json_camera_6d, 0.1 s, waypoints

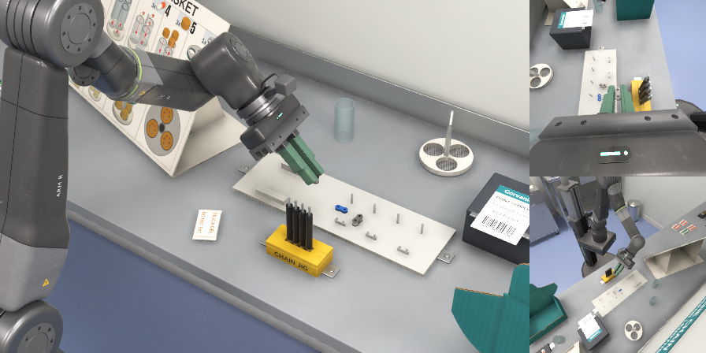R 75 -5 1407, 62 77 17, -54 57 -62, 10. Camera 1062, -3 -75 -66
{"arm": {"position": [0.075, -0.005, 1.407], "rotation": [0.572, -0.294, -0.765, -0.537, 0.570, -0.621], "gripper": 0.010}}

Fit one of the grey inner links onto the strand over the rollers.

{"arm": {"position": [0.071, 0.001, 1.385], "rotation": [0.592, -0.313, -0.743, -0.496, 0.585, -0.641], "gripper": 0.000}}
